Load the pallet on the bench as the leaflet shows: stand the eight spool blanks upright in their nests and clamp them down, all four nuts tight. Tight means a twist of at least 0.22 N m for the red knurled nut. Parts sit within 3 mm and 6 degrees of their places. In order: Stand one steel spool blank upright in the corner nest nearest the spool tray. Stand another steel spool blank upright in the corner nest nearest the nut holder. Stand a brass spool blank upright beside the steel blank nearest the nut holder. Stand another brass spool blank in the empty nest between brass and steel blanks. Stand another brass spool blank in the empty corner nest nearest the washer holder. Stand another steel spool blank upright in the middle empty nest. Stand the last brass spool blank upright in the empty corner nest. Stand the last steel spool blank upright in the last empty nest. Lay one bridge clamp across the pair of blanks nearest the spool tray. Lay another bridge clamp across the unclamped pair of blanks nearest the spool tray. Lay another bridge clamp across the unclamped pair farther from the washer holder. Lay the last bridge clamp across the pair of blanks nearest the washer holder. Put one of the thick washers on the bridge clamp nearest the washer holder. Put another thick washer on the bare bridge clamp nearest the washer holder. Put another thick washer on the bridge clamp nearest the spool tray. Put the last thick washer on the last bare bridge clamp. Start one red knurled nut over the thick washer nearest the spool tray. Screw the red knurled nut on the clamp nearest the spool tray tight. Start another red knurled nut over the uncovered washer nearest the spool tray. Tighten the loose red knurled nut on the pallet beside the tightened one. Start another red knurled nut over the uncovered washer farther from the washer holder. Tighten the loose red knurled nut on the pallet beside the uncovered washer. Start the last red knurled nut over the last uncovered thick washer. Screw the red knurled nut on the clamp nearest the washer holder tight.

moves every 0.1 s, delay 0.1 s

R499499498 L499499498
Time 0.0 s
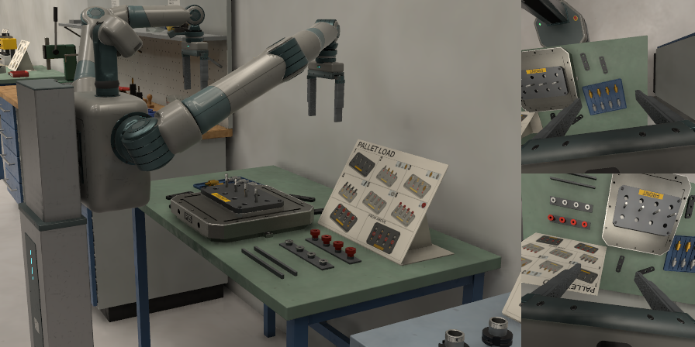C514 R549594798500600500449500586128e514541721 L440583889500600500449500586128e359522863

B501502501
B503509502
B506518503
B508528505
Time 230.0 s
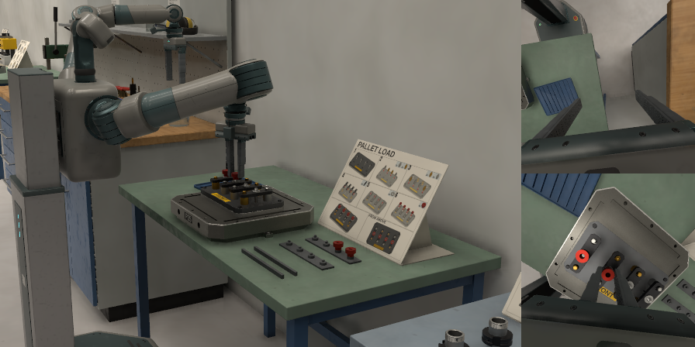C514 R478643809500600501577500436029e491555727 L413583965500600500453500588128e331522943

R498499496500573501500e497490503
R498499496500573501500e497490503
R498499496500572501500e497491502
R498499496500572501500e497491502
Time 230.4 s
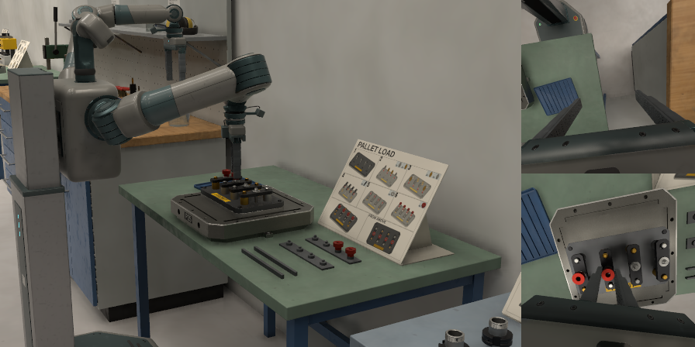C514 R479643809501600500507500400029e490551728 L413583965500600500453500588128e331522943

R498499497500573501500e496489504
R498499497500573501500
R498499497500569501500
R498497497500550501500
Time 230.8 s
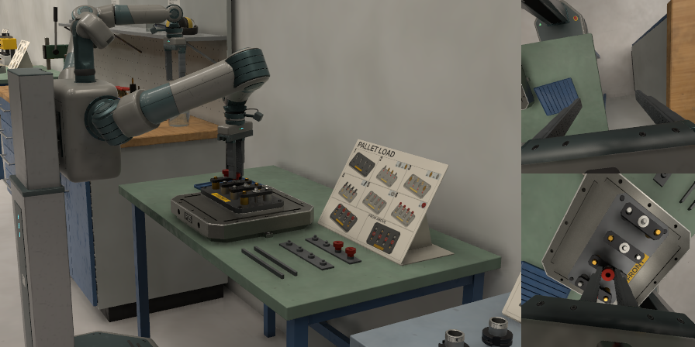C514 R479643808500600500433500425029e489548728 L413583965500600500453500588128e331522943

R498495498500529500500
R498494498
hold
hold
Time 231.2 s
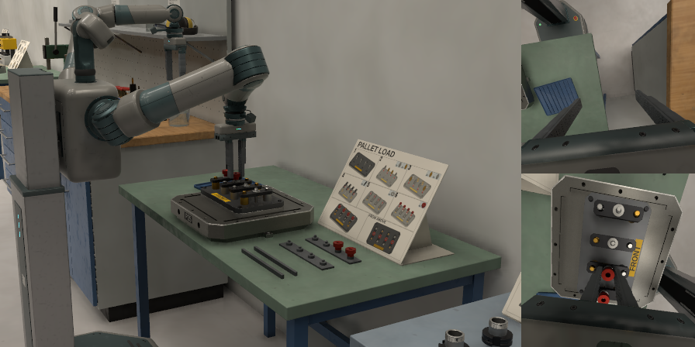C514 R478643808500600500412500452029e488546729 L414583965500600500453500588128e331522943

hold
hold
R499497498500500500510
R499499499500496500500
R499499499500477500500e502503502
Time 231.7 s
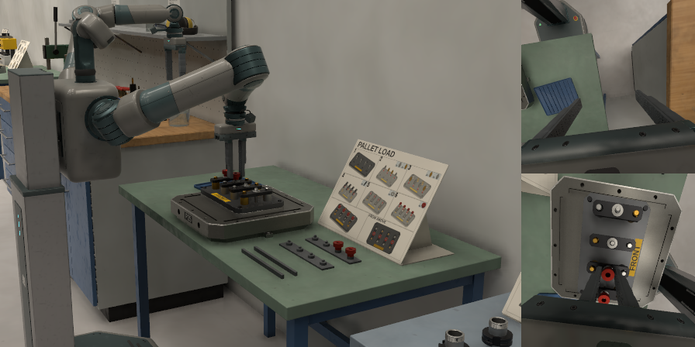C514 R478643808500600500412500453039e488546729 L413583965500600500453500588128e331522943

R500501499500455500500
R500501499500438500500
R500501499500431500500e504512500
R499500499500428500500
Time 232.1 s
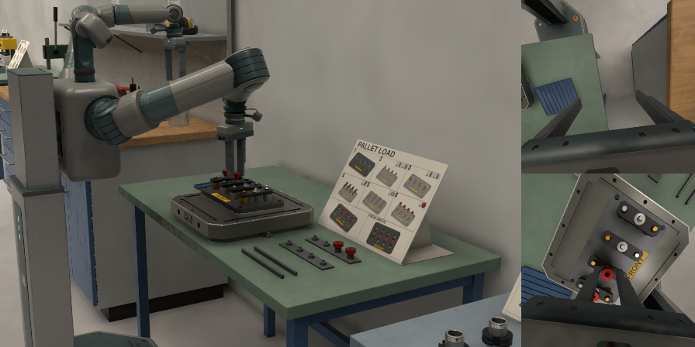C514 R478643808500600500444500417039e489548728 L413583965500600500453500588128e331522944

R499499499500427500500
R499499499500426500500e504512499
R500499499500426500500
R500499499500426500500
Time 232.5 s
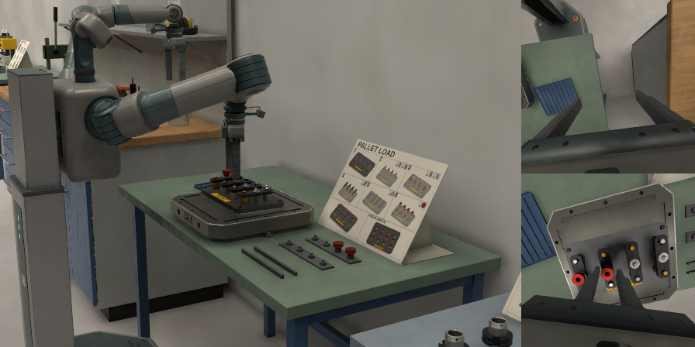C514 R478643808500600500522500402039e490552727 L413583965500600500453500588128e331522943

R499500499500426500500e504511499
R499499499500426500500
R499499499500426500500
R499499499501426500500e502509499
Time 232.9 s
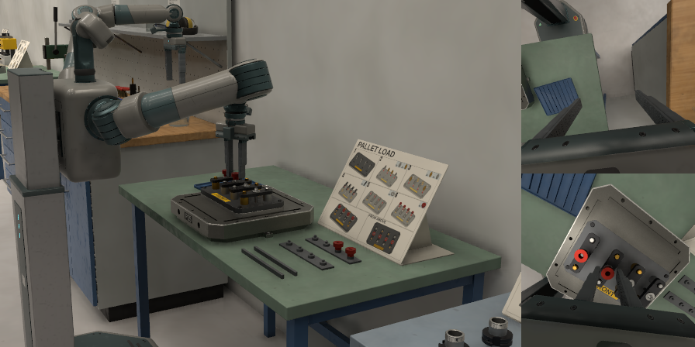C514 R478643808500600500586500450039e491555727 L413583965500600500453500588128e331522943

R500500499501426500500
R500500500500426500500
R499499499500426500500e503510500
R499499499500426500500
